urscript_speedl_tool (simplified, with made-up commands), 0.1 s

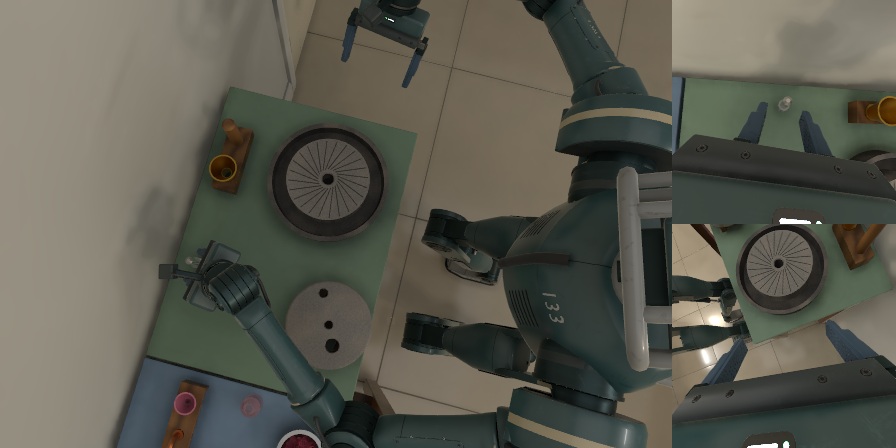R 80 858 432, -20 87 -46, -91 1 42, 110. L -254 946 75, -50 83 22, 40 0 91, 45. Base. Camera 1796, 1 99 16, 100 -1 0

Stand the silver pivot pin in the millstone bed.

right: speedl(in_tool([0.000, 0.000, 0.000, 0.00, 0.00, 0.00]), a=5)
right: rq_move(0)
left: speedl(in_tool([-0.005, 0.009, 0.111, 0.00, 0.00, 0.00]), a=5)
left: rq_move(150)
set_base([0.000, 0.000, 0.00])
